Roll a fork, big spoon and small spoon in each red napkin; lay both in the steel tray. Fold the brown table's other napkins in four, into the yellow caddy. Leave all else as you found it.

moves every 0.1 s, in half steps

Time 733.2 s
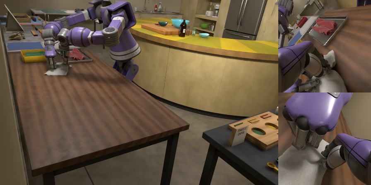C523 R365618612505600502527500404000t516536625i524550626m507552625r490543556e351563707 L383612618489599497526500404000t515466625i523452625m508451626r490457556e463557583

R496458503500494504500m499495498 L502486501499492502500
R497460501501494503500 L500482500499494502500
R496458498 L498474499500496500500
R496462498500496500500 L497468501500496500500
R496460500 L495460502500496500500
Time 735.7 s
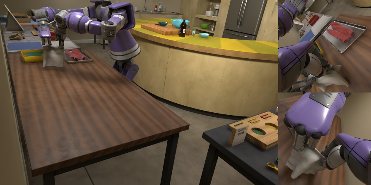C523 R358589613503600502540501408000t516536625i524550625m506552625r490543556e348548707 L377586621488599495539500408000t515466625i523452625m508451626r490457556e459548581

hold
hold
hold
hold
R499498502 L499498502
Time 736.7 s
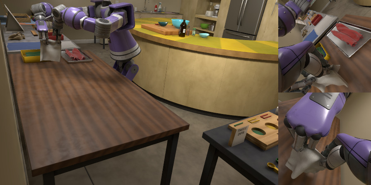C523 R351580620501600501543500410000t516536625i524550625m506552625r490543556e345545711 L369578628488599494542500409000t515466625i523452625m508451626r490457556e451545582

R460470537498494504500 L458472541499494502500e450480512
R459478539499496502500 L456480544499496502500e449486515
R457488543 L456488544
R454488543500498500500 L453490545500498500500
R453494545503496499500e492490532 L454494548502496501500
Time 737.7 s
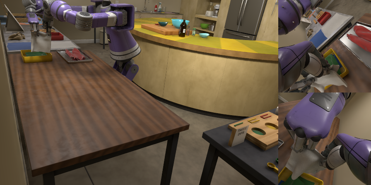C523 R326574644500600500548500412000t516536625i524550625m506552625r490543556e340541728 L344573654488599493548500412000t515466625i523452625m508451626r490457556e421540596

R455498551502498501500 L455498551500498500500
R456500551502498501500 L455500553
R456500551500498500500 L455500553501496503500
R455502553500498500500 L455502553
R455504553 L455504553
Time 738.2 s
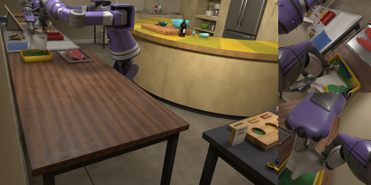C523 R314574659500600500550500413000t516536625i524550625m506552625r490543556e340542735 L331573668488599493550500413000t515466625i523452625m508451626r490457556e408539608

R456504551500498500500e498492517 L455504555500498500500e459490555
R458504552e499490515 L457504554e463488553
R458504552502498501500 L459504555499498502500
R460506553502498501500 L459506555e471488557
R461508552502498501500 L462508554502498501500e473478558
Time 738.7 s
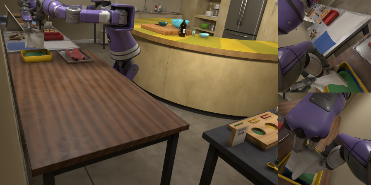C523 R303576673500600500552501414000t516536625i524550625m506552625r490543556e339541740 L320574683489599493551500414000t515466625i523452625m508451626r490457556e398536624

R463510553502498501500 L463512553502498501500e477476560
R465518552504498502500 L465520552503498504500e479494557
R469528549505500503500 L469528549504500505500e483514552
R475528539 L477528538
R483516523504500502500 L485518524
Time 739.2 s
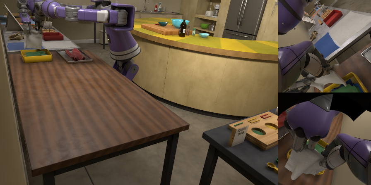C523 R294581685498600503552503415000t516536625i524550625m506552625r490543556e340541742 L312580695487599495552502414000t515466625i523452625m508451626r490457556e392535639

R494510511 L492510511502498501500
hold
hold
hold
hold
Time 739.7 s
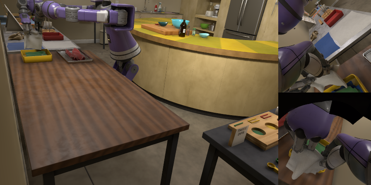C523 R294582686498600504552504415000t516536625i524550625m506552625r490543556e340541742 L311581696487599496552503415000t515466625i523452625m508451626r490457556e392536641

hold
hold
hold
hold
hold
hold
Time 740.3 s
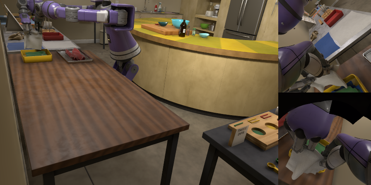C523 R294582686498600504552504415000t516536625i524550625m506552625r490543556e340541742 L311581696487599496552503415000t515466625i523452625m508451626r490457556e392536641

R501514498 L501512498502500501500
R502524496502500501500 L502524496
R506524489504500502500 L506526489504500502500
R509518482505500503500 L509520482506500506500
R518514471507500504500 L519514469509500505500
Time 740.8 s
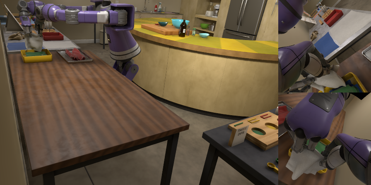C523 R295587684497600506552507415000t516536625i524550625m506552625r490543556e340543741 L312585694485599498552507415000t515466625i523452625m508451626r490457556e393540636

R524508460508500506500 L524508460509500505500
R525508459508500506500 L525508459507500504500
R523510462507500504500 L524510463507500504500e525510445
R523514465505500503500 L522514464507502504500
R521516466505500503500 L522516464505502503500
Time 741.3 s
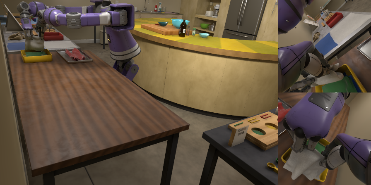C523 R301590674492599513552515416000t516536625i524550625m506552625r490543556e340545738 L318588685480598505551515416000t515466625i523452625m508451626r490457556e400544621

R521520466505500503500 L521520466505500503500
R520520467505500503500e501500482 L520522467505500503500
R519522469 L518522471
R517524473 L517524473
R516528475 L516528475501500498500
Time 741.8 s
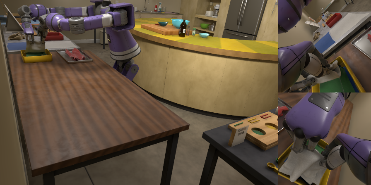C523 R306596666490598517551519416000t516536625i524550625m506552625r490543556e340546733 L323594676478597508551519416000t515466625i523452625m508451626r490457556e407550612

R516530475 L517532473
R516532475 L514532474
R515534476 L513532475
R511532479497500501500 L513532480496500498500e514506487
R512534482495500497500 L513534480495500497500
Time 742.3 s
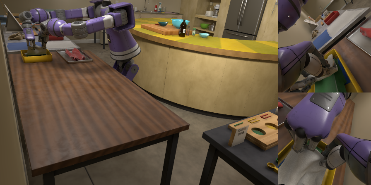C523 R310603660491598517551519416000t516536625i524550625m506552625r490543556e341551729 L327602670479597509551519416000t515466625i523452625m508451626r490457556e411554607

R512536482493500496500 L512536482493500496500
R509536482493500496500 L509536482493500496500
R507526488495500497500 L508528486495500497500
R506518494496500498500 L505518491496500498500
R502508496
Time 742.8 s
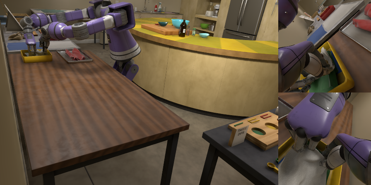C523 R313612655494599511552513415000t516536625i524550625m506552625r490543556e343556728 L330611665482598503552512415000t515466625i523452625m508451626r490457556e413556606

L500502500
hold
hold
R500502500496500498500t501512496 L500496500497500496500
R500502500493500496500t500507497i499498499m500500498r500499502 L500492500494498494500t501489497i500498500m498501498r500500502
R500502500491500495500t500497499i500509501m500509500r500497506 L500494500491498495500t500500499i501488501m500489500r500501505
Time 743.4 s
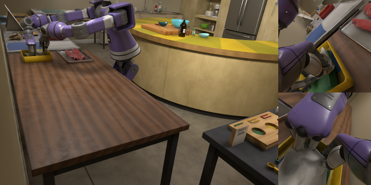C523 R313613655495600508552510415000t516536624i524550625m506552625r490543556e343557728 L330610665484599501552509415000t515466625i523452625m507451626r490457557e412555607

R501500498491500495500t499491500i501516500m500515500r500498506 L501498498493500496500t500507499i501484500m499485499r500500507
R502500496494500494500t499488501i500515501m500514501r500498507 L502500496493500496500t500511499i500483499m499484499r500501506
R503500495494500494500t500492501i499511500r500499505 L503500495491500495500t500509500m499490500r500501505
R504500493491500495500 L502500496491500495500t500504500i500495500r500502503
R503500495491500495500 L502498496491500495500
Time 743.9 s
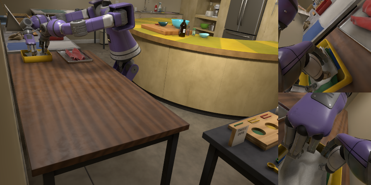C523 R314613653500600501552501415027t515526625i524568626m506568625r490540565e343559729 L331610664488599493553501415027t515474624i523432625m506433625r490459566e410552608

R502500496491500495500 L503498495492500494500
R503498495493500496500 L503498495494500494500
R503498495495500497500 L503498495495500497500
R503496495495500497500 L503496495495500497500
R505492496 L505492496
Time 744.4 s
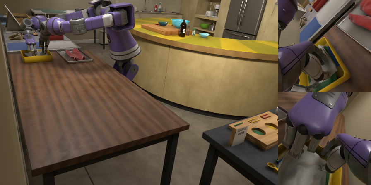C523 R315612652503600495552494415028t515525625i523568626m506568625r490540566e344560729 L332609662492599487553493415028t515475624i524432625m506432625r490460566e409550609

R505488496 L505488496
R503484495 L503482495e504484493
R504478493 L503478495e502482492
R503470495502500501500e494478499 L503470495502500501500e505484491
R501464498504500502500e493474501 L503466495504500502500e508486489
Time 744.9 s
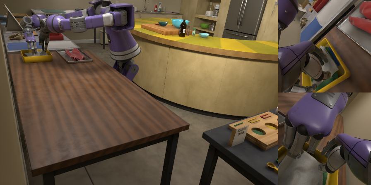C523 R316607651503600495552494415028t515525625i523568626m506568625r490540566e343558729 L333604661492599487553493415028t515475624i524432625m506432625r490460566e410546607

R499458502504500502500e494474503 L505462496
R498464508504500502500 L514468496504500502500
R492452514505500503500 L517460493505500503500
R491446518505500503500 L524456490505500503500
R491448520505500503500 L528456486505498503500
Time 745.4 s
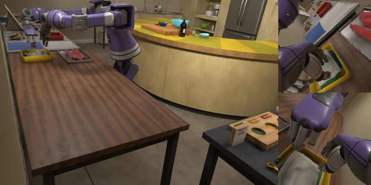C523 R314595653500600499552499415028t515525625i523568626m506568625r490540566e341551731 L336593659489599491553498415028t515475624i524432625m506432625r490460566e414542602

R490456522 L530460482504498500500
R488460526502502501500 L533462477504496497500
R488464527 L538466472502492496500e534476471
R487466529500504500500 L541468470502492496500e539476469
R488472527 L542472468502494496500e540482472
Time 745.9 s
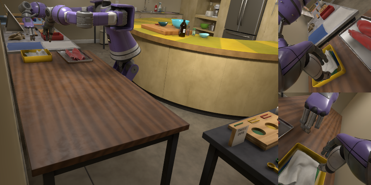C523 R311584660499600500550501414028t515525625i523568626m506568625r490540566e340546736 L346583653490599493557500418028t515475624i524432625m506432625r490460566e424537594

R489480524500502500500 L533480472501494498500
R491490516501502498500 L522488480501496498500
R496496507 L511496492
L504498497
hold
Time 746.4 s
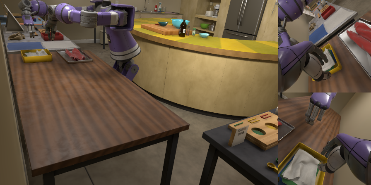C523 R310581664500600501549500413028t515525625i523568626m506568625r490540566e340545739 L351580649492599494559500419028t515475624i524432625m506432625r490460566e429535590

R500500500
R502500501t500499500i500501500m500501500 L501500498t500503500i500497500m500496500
R507496508500502500500t500493500i500507500m500507500 L511498492501496498500t500508500i500491500m500491500
R517494516500506500500t500488500i500512500m500512500 L522494485501494498500t500513500i500486500m500486500
R526490523500508500500t500484500i500516500m500516500e503496549 L535490478501494498500t500517500i500483500m500484500
R532488529500510500500t500482500i500517500m500517500 L543490471501492498500t500518500i500483500m500483500
